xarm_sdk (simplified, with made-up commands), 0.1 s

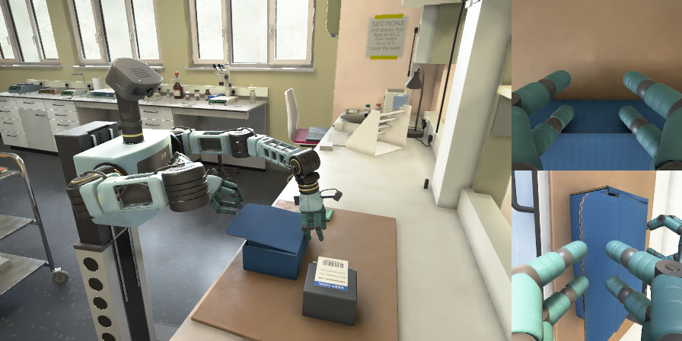R 365 36 134, 77 16 -62, 64 -7 77, 15, tips 19 -15 131, 19 15 131, -19 16 131, -19 -16 131. L 623 5 87, 20 -2 -98, -12 -99 0, 44, tips 18 30 131, 19 -30 131, -19 -30 131, -19 30 131. Base. Camera 623 -844 608, -20 91 -36, 98 21 -1
right.set_servo_cartesian([364.8, 35.8, 134.4, 128.9, -9.2, 94.5])
right.set_gripper_position(112)
right.move_thumb(18.6, -15.5, 131.1)
right.move_index(18.6, 15.4, 131.1)
right.move_middle(-18.6, 16.1, 131.0)
right.move_ring(-18.6, -15.7, 131.3)
left.set_servo_cartesian([623.1, 4.8, 87.2, -179.8, -11.9, -6.7])
left.set_gripper_position(337)
left.move_thumb(18.4, 30.5, 131.0)
left.move_index(18.6, -30.0, 130.7)
left.move_middle(-18.6, -30.0, 130.9)
left.move_ring(-18.6, 30.0, 130.8)
base.move(0.0, 0.0, 0.0)

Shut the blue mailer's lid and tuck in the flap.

right.set_servo_cartesian([362.9, 36.1, 134.3, 129.0, -9.2, 94.4])
right.set_gripper_position(111)
right.move_thumb(18.6, -15.4, 131.1)
right.move_index(18.6, 15.3, 131.2)
right.move_middle(-18.6, 15.5, 131.0)
right.move_ring(-18.6, -15.4, 131.5)
left.set_servo_cartesian([622.9, 4.7, 86.5, -179.8, -11.9, -6.8])
left.set_gripper_position(340)
left.move_index(18.6, -30.1, 130.6)
left.move_middle(-18.6, -30.2, 131.0)
left.move_ring(-18.6, 30.1, 130.7)
base.move(-0.2, 0.0, 0.0)
